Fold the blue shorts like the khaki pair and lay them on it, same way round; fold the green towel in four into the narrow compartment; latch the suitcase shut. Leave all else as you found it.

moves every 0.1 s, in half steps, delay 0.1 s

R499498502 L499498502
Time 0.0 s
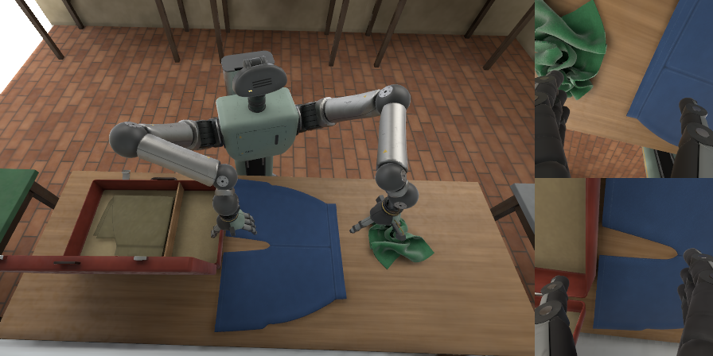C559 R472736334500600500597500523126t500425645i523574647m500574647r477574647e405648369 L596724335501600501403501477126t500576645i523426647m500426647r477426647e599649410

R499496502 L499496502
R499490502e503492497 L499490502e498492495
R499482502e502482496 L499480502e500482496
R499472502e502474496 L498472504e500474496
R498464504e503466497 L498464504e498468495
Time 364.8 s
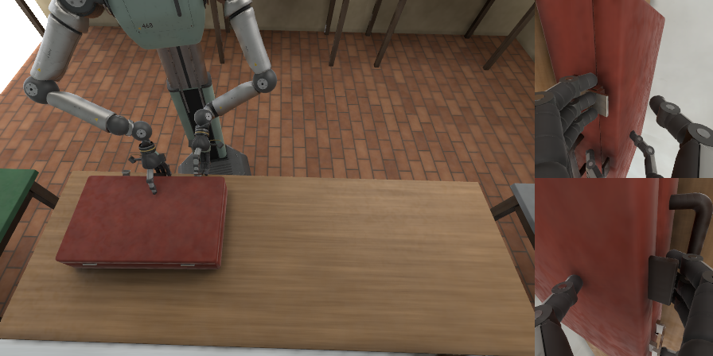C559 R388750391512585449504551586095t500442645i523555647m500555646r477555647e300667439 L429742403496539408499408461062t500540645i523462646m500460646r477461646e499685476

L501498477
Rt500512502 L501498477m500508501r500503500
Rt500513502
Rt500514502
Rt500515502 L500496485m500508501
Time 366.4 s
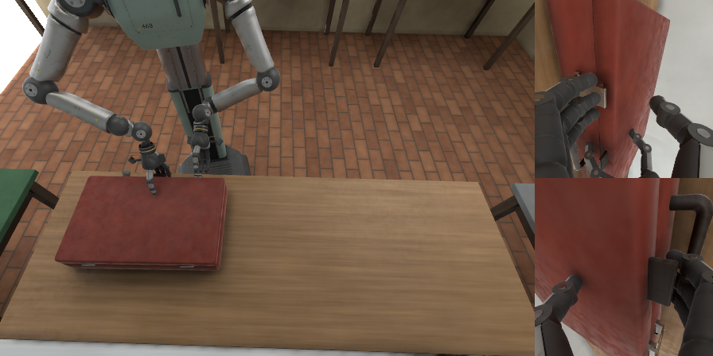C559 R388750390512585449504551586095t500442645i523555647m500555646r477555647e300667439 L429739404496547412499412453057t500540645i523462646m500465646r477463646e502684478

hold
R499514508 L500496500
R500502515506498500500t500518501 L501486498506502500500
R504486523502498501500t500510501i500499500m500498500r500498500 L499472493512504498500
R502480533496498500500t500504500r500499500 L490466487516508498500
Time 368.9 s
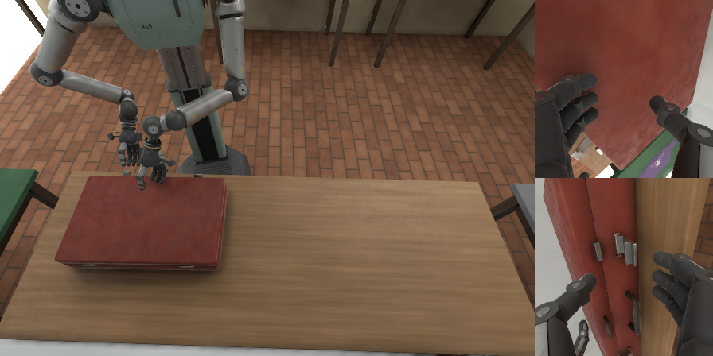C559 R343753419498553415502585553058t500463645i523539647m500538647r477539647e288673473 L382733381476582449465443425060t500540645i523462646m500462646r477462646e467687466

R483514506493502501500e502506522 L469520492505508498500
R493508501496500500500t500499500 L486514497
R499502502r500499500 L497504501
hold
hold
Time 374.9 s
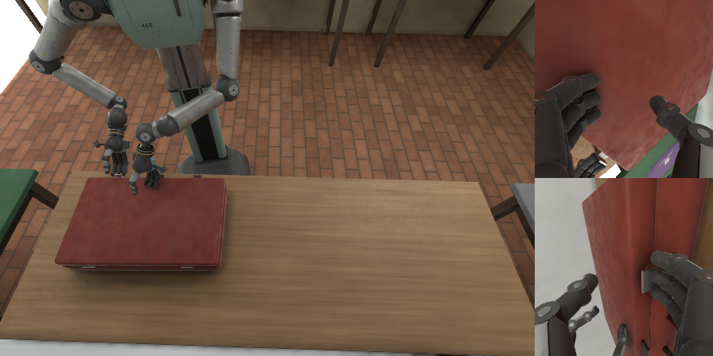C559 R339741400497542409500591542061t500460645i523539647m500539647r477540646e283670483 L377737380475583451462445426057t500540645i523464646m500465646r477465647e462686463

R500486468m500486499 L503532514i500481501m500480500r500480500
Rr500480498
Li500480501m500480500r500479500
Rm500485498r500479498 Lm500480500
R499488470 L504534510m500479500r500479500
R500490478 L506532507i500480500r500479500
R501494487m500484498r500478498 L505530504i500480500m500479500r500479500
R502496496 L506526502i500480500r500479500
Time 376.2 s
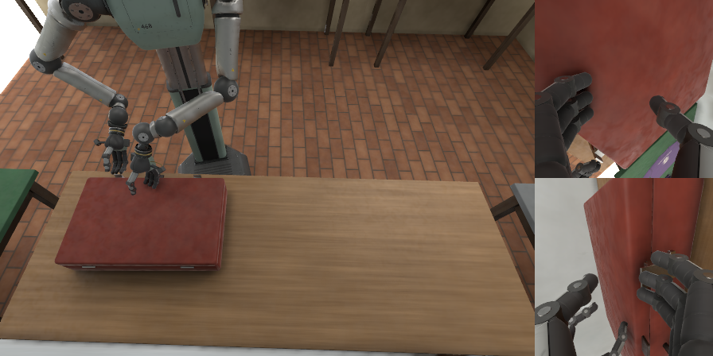C559 R339740403497542409501591542048t500460645i523539647m500526646r477520644e283669485 L377735379475584452462446425069t500540645i523453647m500453647r477453647e461686463

R503490514504500500500r500516502 L506494511i500496500m500495499r500495499
R501496507r500515502 Li500501500m500501500r500502500
Li500511500m500505500r500513500
Li500513500m500512500r500515500
Rm500501500r500502500 Li500512500m500513500
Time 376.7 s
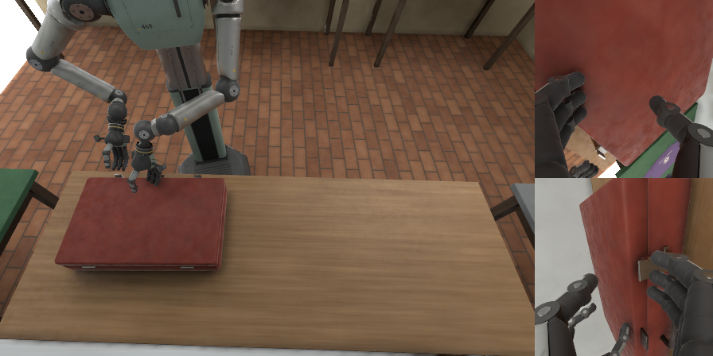C559 R339738405497545411501589545059t500460645i523539647m500537646r477536647e282668485 L377734380475584452462446425072t500539645i523453647m500450647r477453647e462686464

hold
L502498505t500503500i500500499m500502499r500500501
L506492528492494503500t500503500r500499500
L508484555487488505500m500499500
L510490571482486508500i500499500r500499500
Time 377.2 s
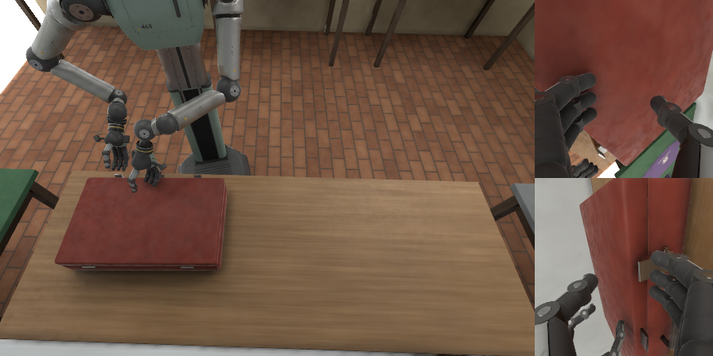C559 R339739405497545411501589545060t500460645i523539647m500538646r477538647e282668485 L378733384475582448465443426064t500542645i523460646m500459646r477460647e468687466

L511502569479486509500e570488492
L513522564479486509500
L512536555479484509500
L513546538480484507500
L509550521480484507500
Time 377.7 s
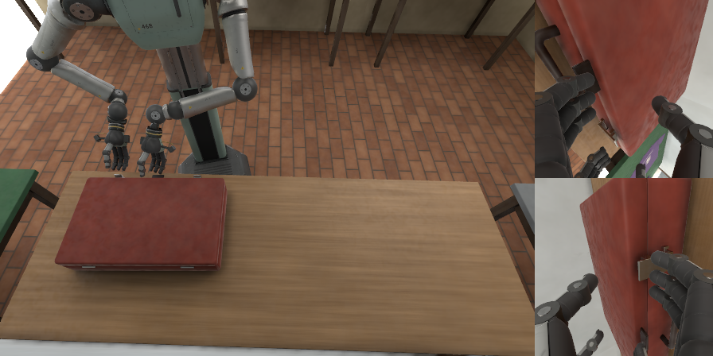C559 R340739405497545411501589545060t500460645i523539647m500538646r477538647e282668485 L381738400478569431480428434065t500542645i523459646m500459647r477459647e479680458

L507544503483486506500
L504542484485490505500i500490503
L502530462488494502500i500482505
L502518447490496503500i500475508
L504510454i500469508
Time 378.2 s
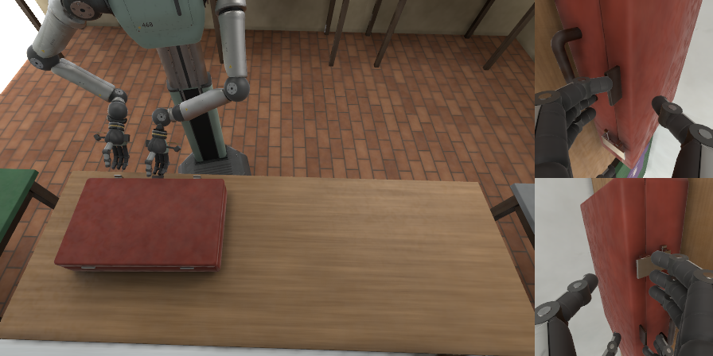C559 R339738407497545411501589545060t500460645i523539647m500538646r477538647e282668485 L382744401484559421488419442065t500542645i523479640m500459647r477459647e472678455

L505502472i500465508
L507500483i500462506
L505500487499500502500i500459504
L507502488i500458502
L506504490i500459501
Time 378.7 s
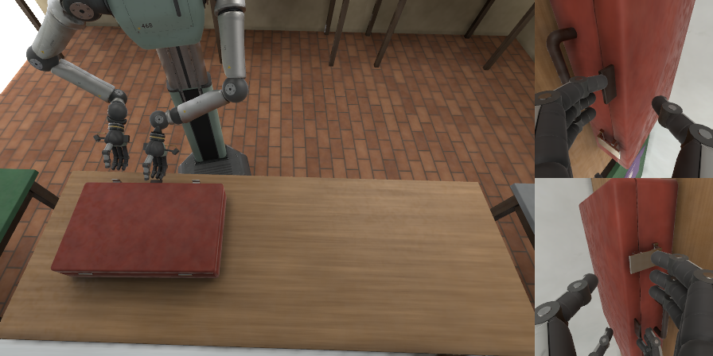C559 R339738406497545411501589545060t500460645i523539647m500538646r477538647e282668485 L381742396485558420489418443065t500542645i523472644m500459647r477459647e471677453

Li500460499
Li500460498
Li500460497
L507516494i500459496
Li500458496
L508508501499498502500i500458495
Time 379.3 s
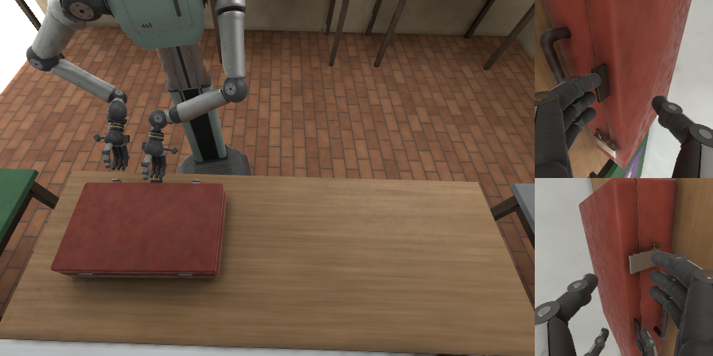C559 R339738406497545411501589545060t500460645i523539647m500538646r477538647e282668485 L381740396485558420489418443065t500542645i523465646m500459647r477459647e471677453

L509502510499494502500i500457495
L510506519501490503500i500458494
L504502523499488502500i500510501
L502512520499488502500i500528504
L500522511499490502500i500530504
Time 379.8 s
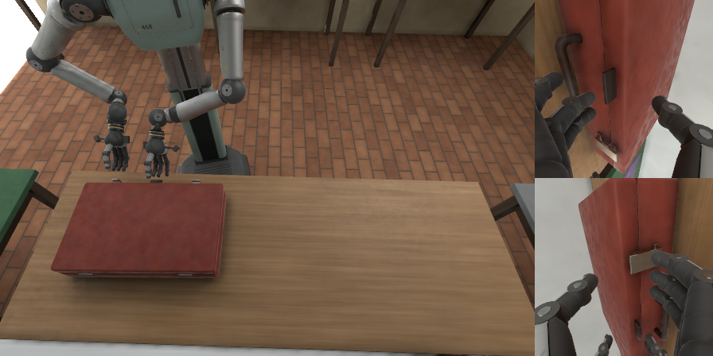C559 R340739405497545411501589545060t500460645i523539647m500538646r477538647e282668485 L383742399491558419495418443065t500542645i523440646m500459647r477459647e467677452

L501528498500490500500i500519501
L501526487500490500500
L501516477
L502508473
L501500470
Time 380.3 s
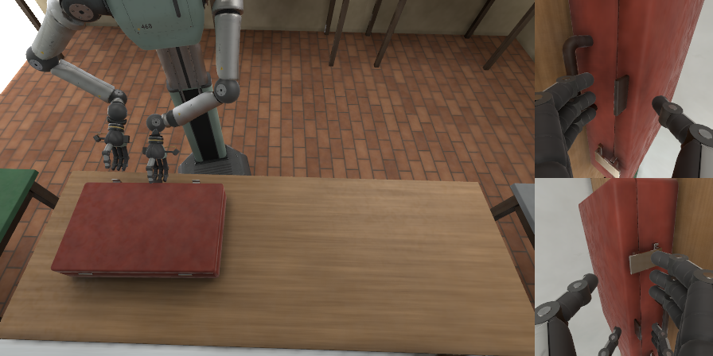C559 R339739405497545411501589545060t500460645i523539647m500538646r477538647e282668485 L383747394497557418498418443065t500543645i523458647m500459647r477459647e463680455

L501496472e497506507
L500496483
hold
hold
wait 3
L501496503
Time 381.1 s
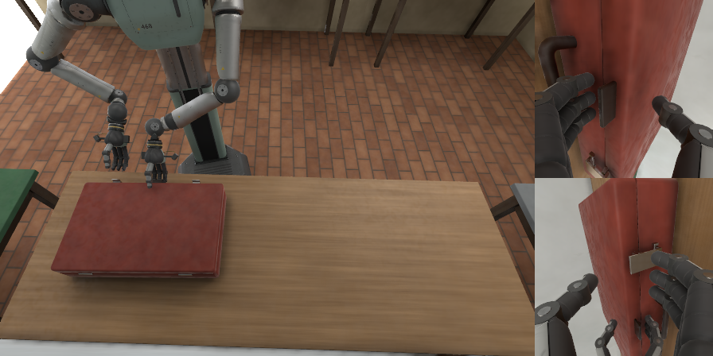C559 R339739405497545411501589545060t500460645i523539647m500538646r477538647e282668485 L383747390496558418498418442065t500543645i523459647m500459647r477459647e463680456

hold
hold
hold
L502492501
L503486499
L503484499
